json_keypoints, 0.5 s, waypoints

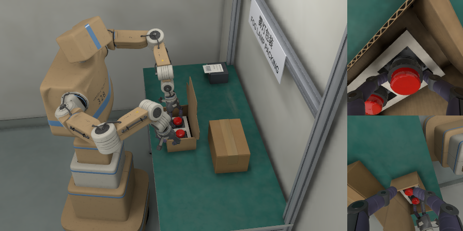R 438 -239 1029, 10 38 -92, -96 26 0, 26, tips 0 -22 146, 0 21 147. L 448 73 850, 22 -10 -97, 45 89 1, 53, tips 0 36 146, 0 -34 146. Base. Camera 576 -1431 2340, -7 72 -69, 100 9 -1
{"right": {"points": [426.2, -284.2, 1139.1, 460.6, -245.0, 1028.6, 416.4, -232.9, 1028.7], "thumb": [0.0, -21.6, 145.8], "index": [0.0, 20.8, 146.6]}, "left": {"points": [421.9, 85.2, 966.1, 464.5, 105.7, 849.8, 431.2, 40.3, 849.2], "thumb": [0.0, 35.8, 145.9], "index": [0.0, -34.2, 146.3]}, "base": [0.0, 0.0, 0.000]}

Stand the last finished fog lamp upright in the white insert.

{"right": {"points": [455.9, -260.9, 1141.3, 490.4, -221.8, 1030.8, 446.1, -209.6, 1030.8], "thumb": [0.0, -21.1, 145.7], "index": [0.0, 21.3, 146.7]}, "left": {"points": [422.3, 85.0, 965.8, 465.7, 107.8, 849.5, 430.2, 37.9, 849.0], "thumb": [0.0, 39.3, 145.9], "index": [0.0, -37.6, 146.3]}, "base": [-0.1, 0.1, 0.000]}
